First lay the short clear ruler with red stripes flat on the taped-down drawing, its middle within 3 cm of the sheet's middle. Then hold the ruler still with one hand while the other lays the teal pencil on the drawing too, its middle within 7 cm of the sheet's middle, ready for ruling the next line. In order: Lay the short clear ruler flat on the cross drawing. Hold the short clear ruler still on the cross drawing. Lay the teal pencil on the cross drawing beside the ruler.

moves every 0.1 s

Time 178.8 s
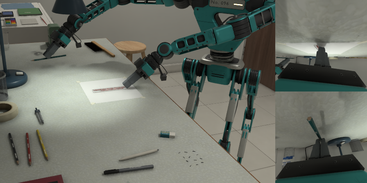C525 R399637634440570461555499416006e486573700 L494644575427566486510490401000e603582581

hold
hold
R509501494
R519501487
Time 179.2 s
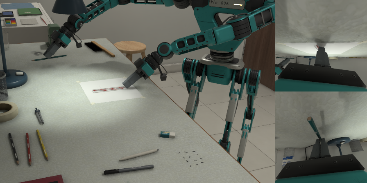C525 R401637633441570461555499416006e486572700 L494644575427567486510490401000e603582581

R528500480
R536500475
R540500472501501499500
R542501470
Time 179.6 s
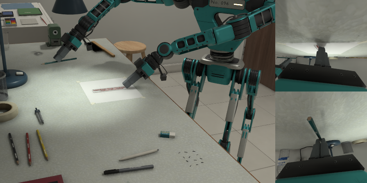C525 R416637623441571462554500416006e486570701 L494644575427566486510490401000e603582581

R542501469
R542500470
R542500470
R543501470
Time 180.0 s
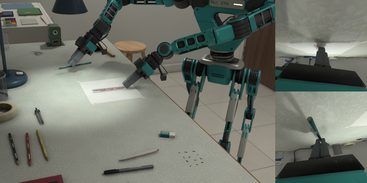C525 R435637609441571462554500416006e485575698 L494644575427566486510490401000e603582581

R543501470
R542501470e498519480
R542501470e498518475
R542501471e500522472
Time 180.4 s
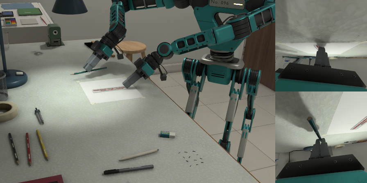C525 R454637596441571462554500416006e484583689 L494644575427567486510490401000e603582581

R540501472e502524471
R537504474e504523470
R527511481e505519476
R517518489e505515484 L500502500
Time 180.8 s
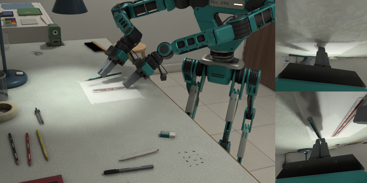C525 R469639585441571462554500416006e485593677 L494644575427567486510490401000e603582581

R508518495500500500500e504511492
R502513498e502505497
R500507500 L501501500
hold
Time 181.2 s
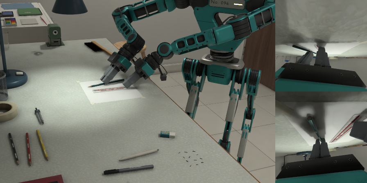C525 R471645583440571462554500416006e486595675 L494644575427566486510490401000e603582581

hold
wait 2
R500501500501500500516 L500502500
hold
hold
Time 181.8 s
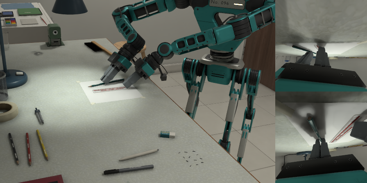C525 R471645584440571462554501416007e486595675 L494644575427566486510490401000e603582581

hold
hold
hold
R499498499
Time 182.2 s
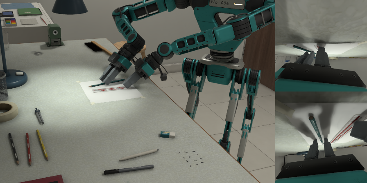C525 R471645584440571463554501416022e486595675 L494645576427566486510490401000e603582581

R499491500 L499501499
R498482504
R497475512
R495473520
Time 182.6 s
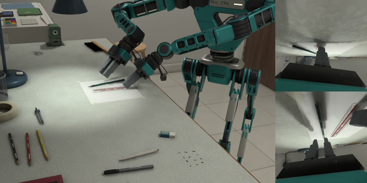C525 R471638586440571462554501416022e485592678 L494644575427566486510490401000e603582581

R494475525
R494481525
R495487520
R496491513
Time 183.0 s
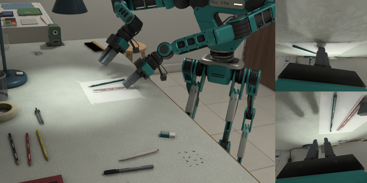C525 R468628597440571462554501416022e484582688 L494644575427566486510490401000e603582581

R498496506
hold
L500502500
hold
L500498500
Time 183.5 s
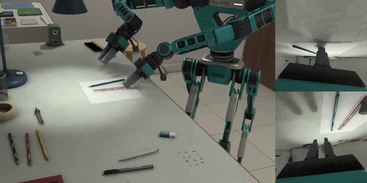C525 R468627598440571462554501416022e484581690 L494644575427566486510490401000e603582581

L500491500
R500500500 L504482499
L513474497
L520472496
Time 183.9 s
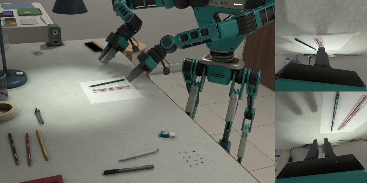C525 R468627598440571462554501416022e484581690 L498636574427567485510490401000e606576576

L525475495
L525481495
L521486496
L514490497
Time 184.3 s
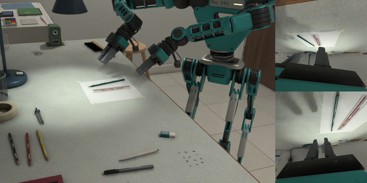C525 R468627598440571462554501416022e484581690 L508628572427567486510490401000e616568567

L506495499
hold
hold
L500501500500500500530
hold
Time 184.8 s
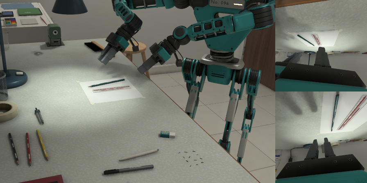C525 R468627598440571463554501416022e484581690 L509627572427567486510490401000e617567566

hold
hold
hold
hold
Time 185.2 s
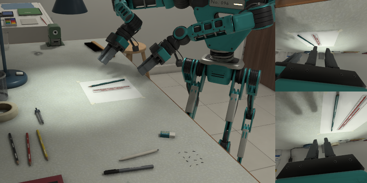C525 R468627598440571463554501416022e484581690 L509627572427567486510490401028e617567566

hold
hold
hold
hold
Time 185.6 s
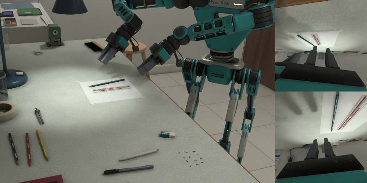C525 R468627598440571463554501416022e484581690 L509627572427567486510490401030e617567566

hold
hold
hold
hold
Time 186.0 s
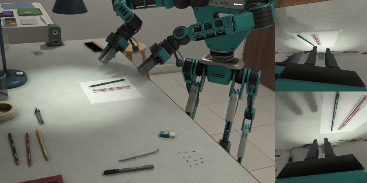C525 R468627598440571463554501416022e484581690 L509627572427567486510490401030e617567566

done
